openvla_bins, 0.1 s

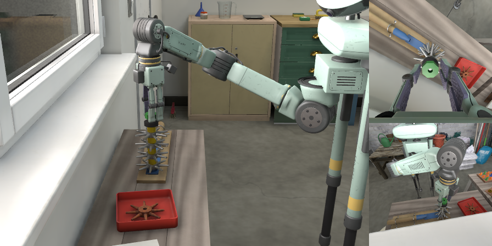R -100 -31 1344, 0 94 34, 51 29 -81, 45. Base. Camera 644, 0 -94 -35

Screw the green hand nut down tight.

128 128 128 128 128 128 96 128 128 128
